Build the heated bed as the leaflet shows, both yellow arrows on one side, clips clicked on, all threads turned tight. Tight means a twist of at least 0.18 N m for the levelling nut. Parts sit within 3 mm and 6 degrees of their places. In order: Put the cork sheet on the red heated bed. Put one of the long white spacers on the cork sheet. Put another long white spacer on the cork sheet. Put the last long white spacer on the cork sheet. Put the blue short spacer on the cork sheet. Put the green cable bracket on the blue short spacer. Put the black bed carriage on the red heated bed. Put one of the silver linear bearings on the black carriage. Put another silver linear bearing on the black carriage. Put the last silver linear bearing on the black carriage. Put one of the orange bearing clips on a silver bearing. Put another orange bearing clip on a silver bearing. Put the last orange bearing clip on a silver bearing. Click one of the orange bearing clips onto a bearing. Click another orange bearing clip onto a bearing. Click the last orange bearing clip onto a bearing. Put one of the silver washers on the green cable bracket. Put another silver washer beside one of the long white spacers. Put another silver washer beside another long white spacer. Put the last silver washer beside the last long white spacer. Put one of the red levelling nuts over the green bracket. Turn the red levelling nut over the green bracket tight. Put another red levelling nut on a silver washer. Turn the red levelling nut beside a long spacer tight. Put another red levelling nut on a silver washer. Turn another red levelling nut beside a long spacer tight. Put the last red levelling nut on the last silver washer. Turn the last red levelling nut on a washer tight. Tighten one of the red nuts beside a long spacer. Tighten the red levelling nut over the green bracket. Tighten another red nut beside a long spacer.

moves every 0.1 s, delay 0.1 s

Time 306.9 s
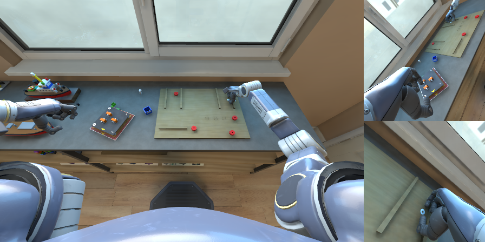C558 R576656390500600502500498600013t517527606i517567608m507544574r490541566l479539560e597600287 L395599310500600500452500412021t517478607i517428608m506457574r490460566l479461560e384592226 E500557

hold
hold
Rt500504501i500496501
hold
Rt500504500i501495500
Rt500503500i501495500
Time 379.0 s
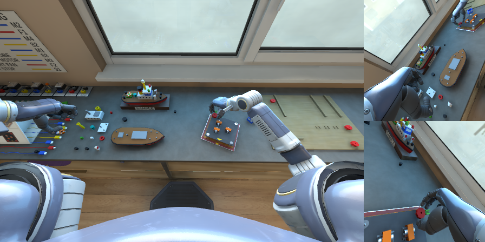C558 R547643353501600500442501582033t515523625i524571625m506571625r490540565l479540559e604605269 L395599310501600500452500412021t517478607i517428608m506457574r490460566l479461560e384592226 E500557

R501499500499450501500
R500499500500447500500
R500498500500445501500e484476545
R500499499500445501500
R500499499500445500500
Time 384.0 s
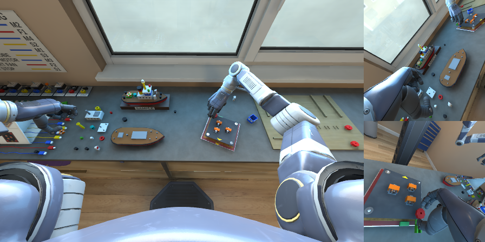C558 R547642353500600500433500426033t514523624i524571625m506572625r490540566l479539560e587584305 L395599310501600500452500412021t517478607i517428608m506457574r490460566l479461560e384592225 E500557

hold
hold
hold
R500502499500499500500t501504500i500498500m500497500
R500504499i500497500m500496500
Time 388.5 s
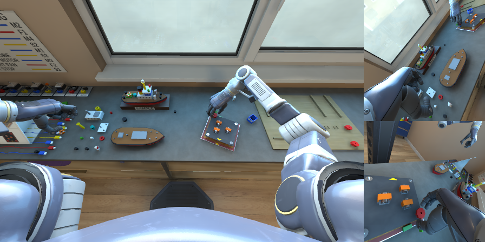C558 R546643353500600500418500442033t515523624i524571626m506571626r490540566l478539560e590585303 L395599310500600500452500412021t517478607i517428608m506457574r490460566l479461560e384592226 E500557

R501505499500484500500t500501500i500499500m500499500
R502506498t500506499i500497499m500497499r500500499l501500499
R502503499500503500500t500501500i500499500r500501500l501500500
R501501499500521500500t500505499i500496500m500496499r500500499l500500499
R501500499500541500500t501509498i499495499m500495499r500500497l500500498e531517471
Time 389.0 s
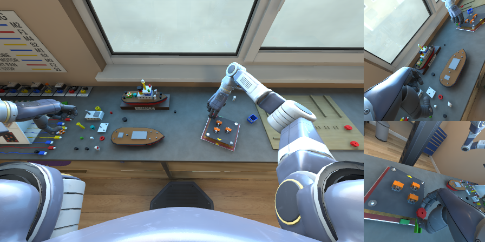C558 R546644354500600500431500428025t515526624i524567625m506567625r490540566l479539559e589585303 L395599310500600500452500412021t517478607i517428608m506457574r490460566l479461560e384592226 E500557

R502500499500553500500t502512497i499494498m500494498
R502499498500556500500r500500497l501501497
R501499499501556500500i499494499m500494498r500500497e527523452
R501499499501556500500l501501498
R501499499500554500500t503510498r500500497l500500498
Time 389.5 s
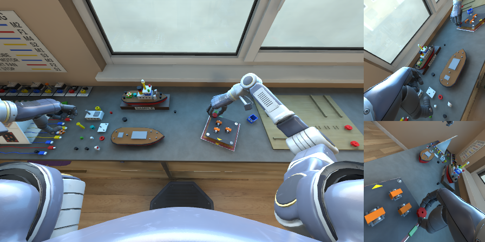C558 R547644353501600500400501507023t514528624i524566625m506566625r490540562l479540556e602595285 L395599310501600500452500412021t517478607i517428608m506457574r490460566l479461560e384592226 E500557

R501499499500551501500l500500498
R500500499501548500500r500501497l500500498
R500499499501547500500
R500499500501547500500t504508498i499495498m500495498r500501498l500501498
R501499500500550500500t504507499i499496499m500496499e476523499
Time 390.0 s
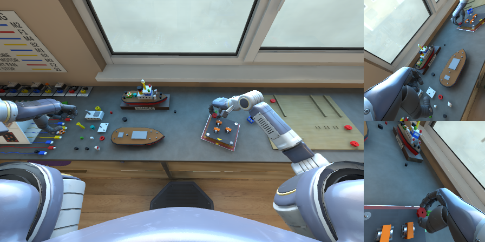C558 R546644353500600500447501585022t513528624i524566626m506566625r490541558l479540553e604606268 L395599310501600500452500412021t517478607i517428608m506457574r490460566l479461560e384592226 E500557

R501499500500553500500t504505499i499497499r499501499
R501499500501555500500t504507499i499496499e466517518
R502499500501552500500t503506499i499497499m500497499
R500499500500534499500t502503500i500499500m500499500r501500500
R501498500500514499500t500500499i500501500m500502500
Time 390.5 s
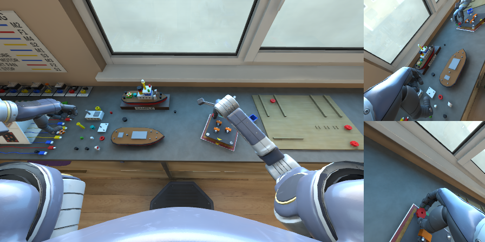C558 R546644354499600500545500589023t514527624i524566625m506565625r490542557l478541552e586616275 L395599310500600500452500412021t517478607i517428608m506457574r490460566l479461560e384592226 E500557

R501495499500502500500t500498500i500503500m500503500
R501493499500495500500t501498500i500504500m500504500
R501495499500477499500t500495500i500506500m500506500r500499501l500500501e517495491
R501498499500458500500t501495500r500498503e528492480
R501499499500450500500t501497500r499499506l500498505
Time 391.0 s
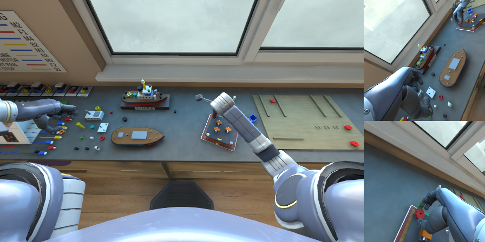C558 R547642354501600500529500596033t514523624i524571625m506571625r491541557l478541552e593614272 L395599310501600500452500412021t517478607i517428608m506457574r490460566l479461560e384592226 E500557

R501499499500448500500
R501500499500449501500r500499503l500499503
R501500499500450501500r500500502l500500502
R501499500500450501500r500500502
R500499500500450501500l501500502
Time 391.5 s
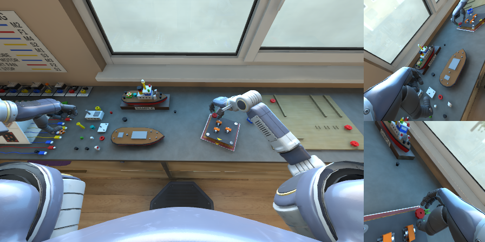C558 R547642353501600499447501585037t515521624i524573625m506573625r490539563l478539557e604605269 L395599310501600500452500412021t517478607i517428608m506457574r490460566l479461560e384592226 E500557

R500498500500450501500r500500502
R500498500500449501500l501500502
R500499500501448501500l500500501e486478541
R500499499501449501500
R500498499500466501500
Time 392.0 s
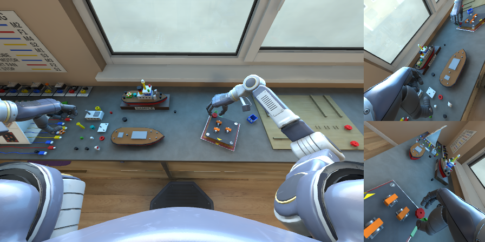C558 R547642354501600500400501505037t515521624i524573625m506573625r490540566l479539559e603594286 L395599310500600500452500412021t517478607i517428608m506457574r490460566l479461560e384592226 E500557

R500499499500486500500
hold
hold
R501503499500498500500
R500506499500496500500t500501500
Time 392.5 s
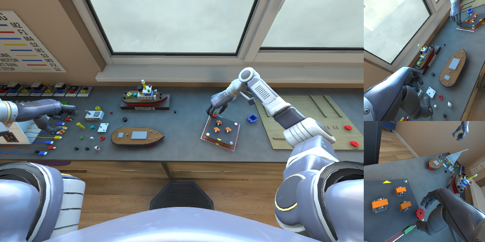C558 R547642353500600500403500474037t515521624i524573625m506573625r490540566l479539559e599590293 L395600310500600500452500412021t517478607i517428608m506457574r490460566l479461560e384592226 E500557

R500507498500496500500t501506499i500498499m500498499r500501499l500500499
R500506499500497500500t500504500i500497500m500497500r500501500l501500500
R500504499t500503500i500499500m500499500
R500502499t500505499i499497500m500497500r500500499l500500499
R501501499t500501500i499500500m500499500r500500501l500500501
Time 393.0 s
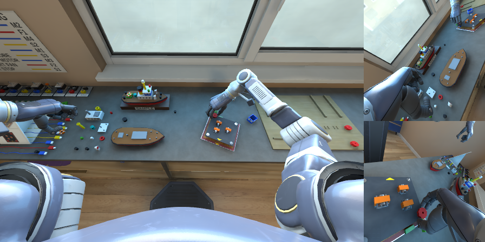C558 R546645353500600500405500469030t515525624i524570625m506571625r490541566l479539559e597591294 L395600310500600500452500412021t517478607i517428608m506457574r490460566l479461560e384592226 E500557

Rt500504499i500498500m500497499r500500499l500500499
Rt501506499i500498500m500498499r500500497l500500498
Rt501509498i500496499m500496499l501500497
Rr500500497
R500500499t501509498i500496499m500495499r500500497l501501498
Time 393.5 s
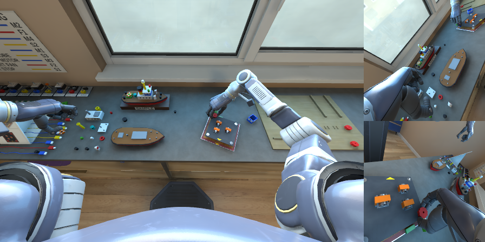C558 R547646353500600500405500469024t515528624i523567625m506568624r490540563l479539557e597591294 L395600310500600500452500412021t517478607i517428608m506457574r490460566l479461560e384592226 E500557

R500500499500502500500i500497500l500500498
R500501499500504500500r500500497l500500498
R500501499501506500500t500509498r499500497l500500498
R500501499501515500500t500510498i499497499m500495499l500501498e510505487
R500501499500525500500t501510498r500501498l500501498
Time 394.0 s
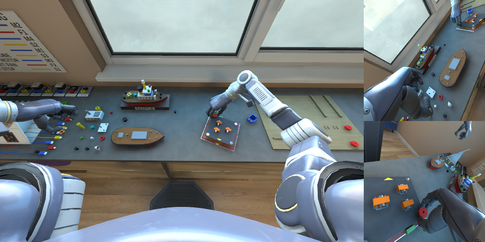C558 R547646353500600500403500474023t515528624i524566625m506567624r490540559l479540554e598592293 L395600310500600500452500412021t517478607i517428608m506457574r490460566l479461560e384592226 E500557

R500501499500529501500
R500500499500530501500
R500500499500531500500t505510498r499501499l500501499e510511475
R500500498500529500500
R500500498500518501500t508509498i500496499r499501499
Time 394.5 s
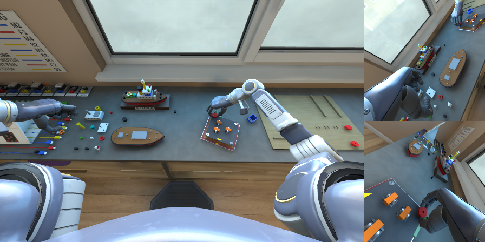C558 R547646354500600500403500525022t511529623i523567625m507566625r490541557l479541552e604598280 L395599310500600500452500412021t517478607i517428608m506457574r490460566l479461560e384592226 E500557

hold
R499500498
Rt510509498i499495499m499497499r500501499
R499500497500502500500
R499500497500510500500
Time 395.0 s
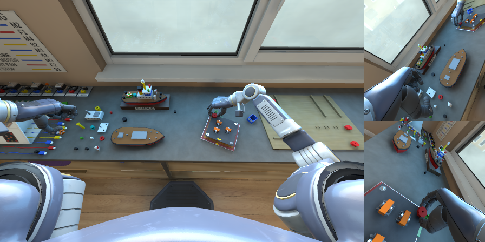C558 R547646354500600501409499541022t511529623i524567625m506565625r490542556l478541551e605599276 L395599310500600500452500412021t517478607i517428608m506457574r490460566l479461560e384592226 E500557

R499501497499518500500
R500500498500522500500e503504488
R500500499500522500500
R500500500500514500500
hold
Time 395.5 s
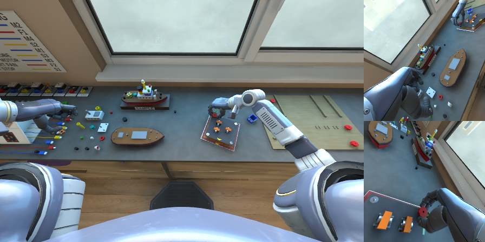C558 R546646353500600500426500568023t516528624i524567625m506567625r490543556l478542551e606602271 L395599310500600500452500412021t517478607i517428608m506457574r490460566l479461560e384592226 E500557

hold
Rt501511497m500495498
R501500499500502500500t501514496i498495499m500494498
R501500499500509500500t501522493i498491498m500490497r500500501
R501500500500516500500t502525492i498489497m500489496
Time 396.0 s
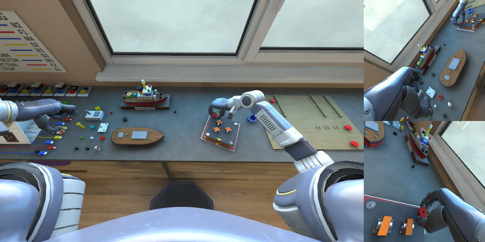C558 R546646353500600500431500573022t518529624i523566625m506566625r490543556l478542551e606603270 L395600310501600500452500412021t517478607i517428608m506457574r490460566l479461560e384592226 E500557

R501500500500520500500
R501500500500521500500t503525491m500488495r500501499
R501500500500520500500
R501500500500520500500
R501500500500521499500e490510499
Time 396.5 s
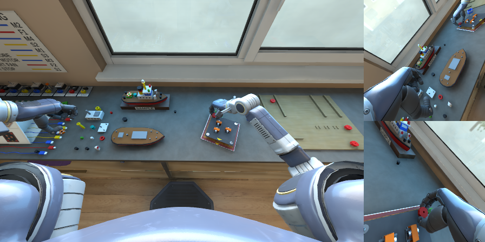C558 R546646353499600500462500593021t514529624i524565625m506566625r490543556l478541551e602609267 L395600310501600500452500412021t517478607i517428608m506457574r490460566l479461560e384592226 E500557

R502500500500520499500
R502500500500513500500
Rt509524491
R502500500
Rt510523492i498492498m499488496
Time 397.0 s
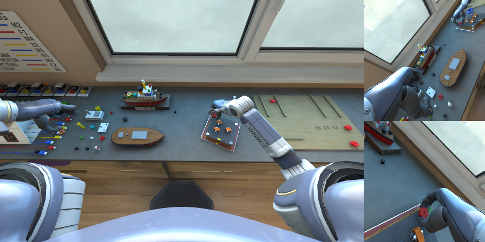C558 R546646353500600500480500598021t512530624i524564625m507567625r490543556l478541551e599611266 L395600310501600500452500412021t517478607i517428608m506457574r490460566l479461560e384592226 E500557

hold
hold
hold
R500500499500494500500t505512497i499495499m499494498
R500499499500488500500t499500500i501500500m500499500
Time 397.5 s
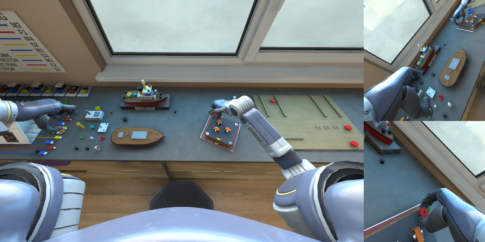C558 R547646354500600500476500597022t514529624i523565625m506567625r490543556l478541551e600611266 L395600310501600500452500412021t517478607i517428608m506457574r490460566l479461560e384592226 E500557

R500498499500490500500t499498500i500501500m500502500
R500495499500495500500t499500500m501500500
R500491499500498500500t499499500i499501500m501501500
R500487499500498500500t500498500i500502500m500502500
R501483499t501493500i500506500m500506500r500498504l500499502e507491507
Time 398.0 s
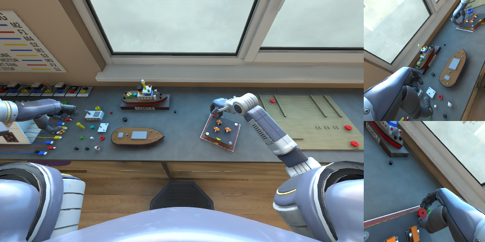C558 R546643353500600500466500594026t513527624i523567625m507569625r490543556l478541551e602608268 L395600310501600500452500412021t517478607i517428608m506457574r490460566l479461560e384592226 E500557

R501480499t501494500m499504500r500499503l501498505e507490508
R500478499t501496500m500502500r500498507l500499504e505491508
R500480499r500500504e504491507
R501488499m500499500r500500504l500500502
Rr500500502
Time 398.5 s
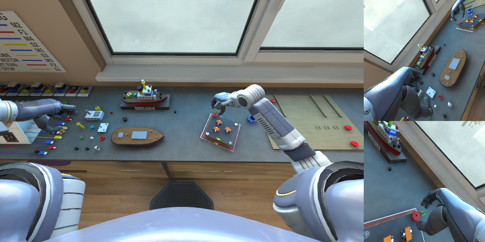C558 R547633353500600500465500594037t514521624i523573625m507573625r490541563l478540556e605603271 L395600310501600500452500412021t517478607i517428608m506457574r490460566l479461560e384592226 E500557

R500499499r500500502
Rl500500502
Rr500500502
Rr500499501
Rr500499501l501500501 B499497500
B498489500
B495477500
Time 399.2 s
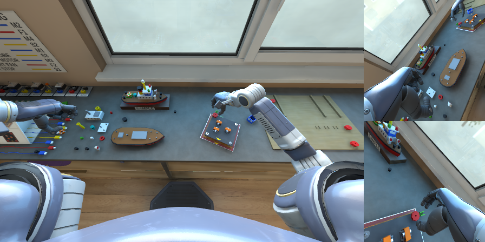C558 R547633353500600500465500594037t514521624i523573625m506573625r490541566l478540559e607603271 L395600310501600500452500412021t517478607i517428608m506457574r490460566l479461560e385592225 E500557

Rl500499501 B492465499
B490455499
B489448499
B487442499
B486439498
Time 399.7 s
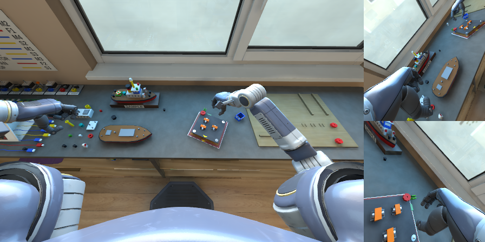C558 R547633353500600500465500594037t514521624i523573625m506573625r490540566l478539560e605603271 L395599310500600500452500412021t517478607i517428608m506457574r490460566l479461560e384592226 E500557

B486438498
B487440499
B488443499
B489449499
B490457499
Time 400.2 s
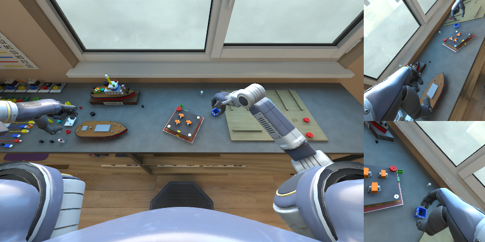C558 R546633353500600500465500594037t514521624i523573625m506573625r490540566l478539560e604603272 L394599310500600500452500412021t517478607i517428608m506457574r490460566l479461560e383592226 E500557

B492468499
B495479500
B498490500
hold
hold
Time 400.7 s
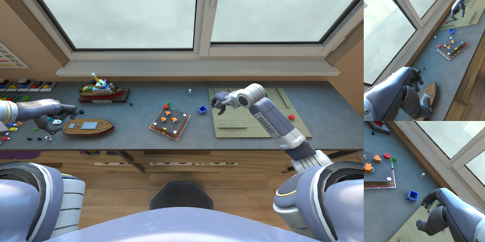C558 R546633354500600500465500594037t514521624i523573625m506573625r490540566l478539560e604603272 L394599310500600500452500412021t517478607i517428608m506457574r490460566l479461560e383592226 E500557

hold
hold
hold
hold
hold
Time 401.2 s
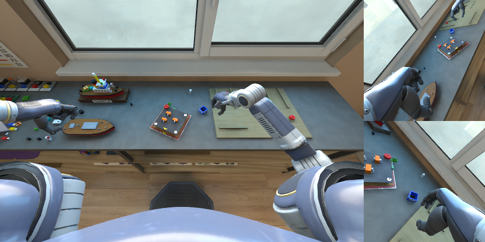C558 R546633353500600500465500594037t514521624i523573625m506573625r490540566l478539560e605603272 L395599310500600500452500412021t517478607i517428608m506457574r490460566l479461560e384592226 E500557

hold
R506499509500503500500
R513499520500506500500t501498500i500502500m500502500
R519500532500508500500
R523500540500508500500
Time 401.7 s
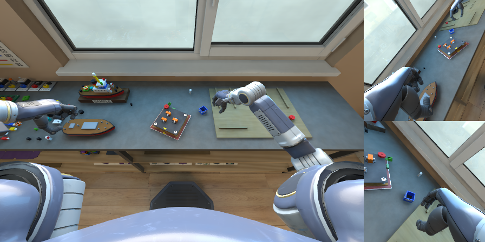C558 R550633360500600500471500596038t515520624i523574625m506574626r490540566l478539560e604601276 L395600310500600500452500412021t517478607i517428608m506457574r490460566l479461560e384592226 E500557

R525499544501507500500e497485524
R526498544501507500500e496483525
R526498544501508500500e492484526
R526499544501508500500e489484527
R526501544501508500500e486483528
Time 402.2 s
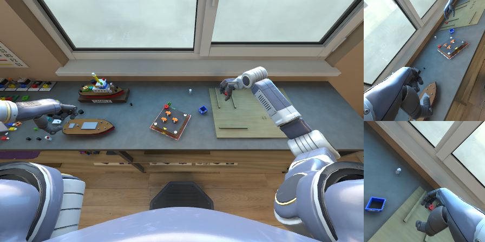C558 R563633384500600499485500599040t515519624i523575625m506575626r490540566l478539560e600593290 L395599310500600500452500412021t517478607i517428608m506457574r490460566l479461560e384592226 E500557

R525503543501507500500e483483528
R520512534501507499500
R514520524501507499500
R508522512501505500500
R503517503501503500500
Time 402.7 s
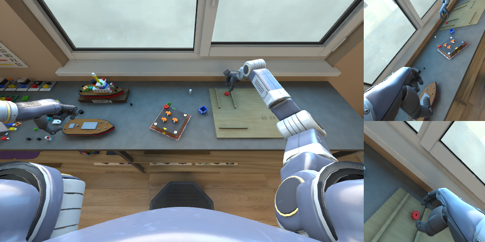C558 R574639402500600499498501600040t515519624i523575625m506575626r490540566l478539560e591588300 L395600310500600500452500412021t517478607i517428608m506457574r490460566l479461560e384592225 E500557

R501510498
hold
hold
hold
hold
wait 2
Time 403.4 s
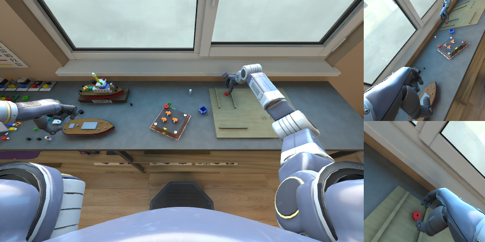C558 R574643403500600500500500600040t515519624i523575625m506575626r490540566l478539560e591590300 L395600310500600500452500412021t517478607i517428608m506457574r490460566l479461560e384592226 E500557

hold
R500498499
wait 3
R501510498
R502520498
R501522499
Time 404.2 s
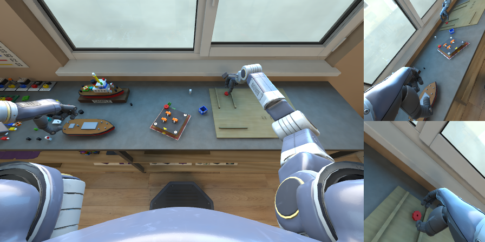C558 R574644403500600500500500600040t515519624i523575625m506575626r490540566l478539560e591590300 L395600310500600500452500412021t517478607i517428608m506457574r490460566l479461560e384592226 E500557

R500516499500499500500
R500508499
R501502499500500500500
hold
Rt500504500i500496500m500495500
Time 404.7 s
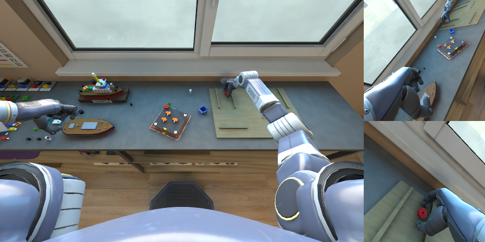C558 R574652403500600500499500600040t515519624i523575625m506575626r490540566l478539560e588592300 L395600310500600500452500412021t517478607i517428608m506457574r490460566l479461560e384592225 E500557

Rt500505500i500495500
Rt500505500m500494500
Rt500504500i500495500m500494500
Rt500504500i500495500m500494500
Rt500504500i500495500m500494500
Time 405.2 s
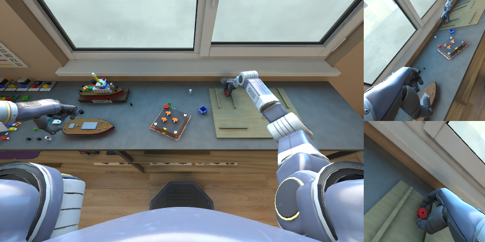C558 R574651403500600500499500600028t515525624i523568625m506567626r490540566l478539560e588592300 L395600310500600500452500412021t517478607i517428608m506457574r490460566l479461560e384592225 E500557

Rt500501500i500495500m500497500
Ri500499500
Rt500506498i500499499m500497498l501500499
Rt501511498i500497499m500495498r500500497l501500497
Rt501513497i499495499m500494498
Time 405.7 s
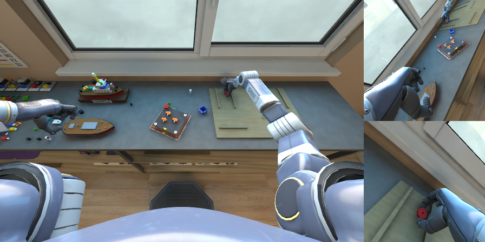C558 R574651403500600500499500600024t516525624i524565625m507564626r490540566l479539559e588592300 L395600310500600500452500412021t517478607i517428608m506457574r490460566l479461560e384592226 E500557

Ri499495499r500500497l501500497
Ri499494498m499493497r500500497l501501497
hold
Rr500500497l500500498
R500497498t500512497i499495499m500494498r500500497l500500498
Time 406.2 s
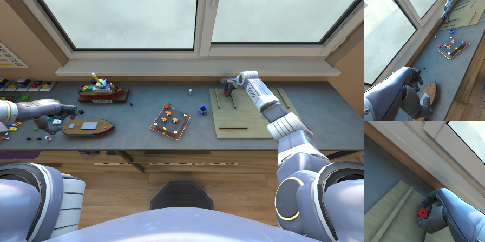C558 R574651403500600500499500600022t516527624i524565625m506564625r490540561l479540555e588592300 L395600310500600500452500412021t517478607i517428608m506457574r490460566l479461560e384592225 E500557

R500487498
R500476499500499500500
R500470499500495500500r500501498l500501498e508487502
R500469498500489500500
R499473496500485500500
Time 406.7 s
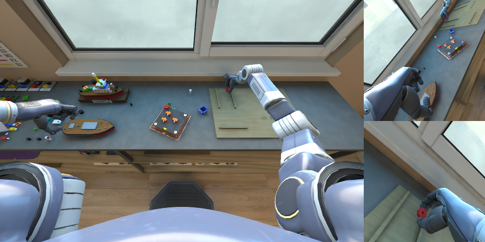C558 R574640402500600500491500600023t516527624i523565625m506564626r490541557l479540552e592588300 L395600310500600500452500412021t517478607i517428608m506457574r490460566l479461560e384592225 E500557

R496478493500482500500r499501499l500501499
R493485489500481500500
R490490485500481501500
R489495482500482501500r500502499l500501500
R488498482500481500500
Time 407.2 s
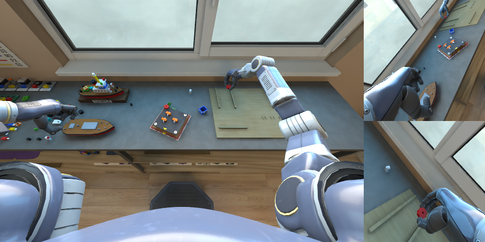C558 R571633397500600500461500592023t516527624i523565625m506564626r490542556l478541551e595588298 L395600310501600500452500412021t517478607i517428608m506457574r490460566l479461560e384592225 E500557

R488499482500481500500
R488500481500481500500e504501497
R488500481499481500500
R489499482499482500500
R488499482500482501500
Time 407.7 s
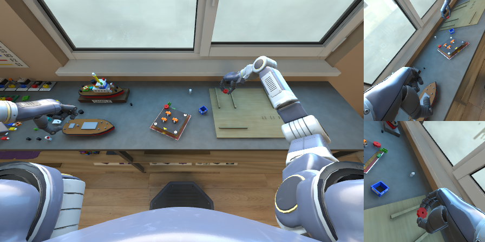C558 R564632388501600500431501572023t516527624i523565625m506564626r490543556l478542551e597589295 L395599310500600500452500412021t517478607i517428608m506457574r490460566l479461560e384592226 E500557

R488499482500481501500
R488499482500481500500
R488500482500481500500
R488500481499482500500
R488500481499482500500
